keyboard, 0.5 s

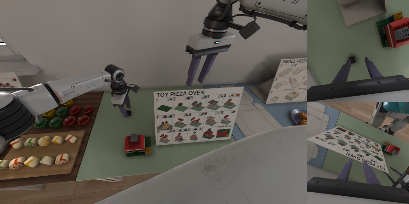R 171 264 335, 0 100 -1, -94 0 -33, 44. L -157 502 352, 0 100 -1, -10 -1 -99, 56. Base. Head -20 50. Camera 582, 0 77 64, 100 0 0

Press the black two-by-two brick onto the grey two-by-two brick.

L> a10 f28 w28 e1
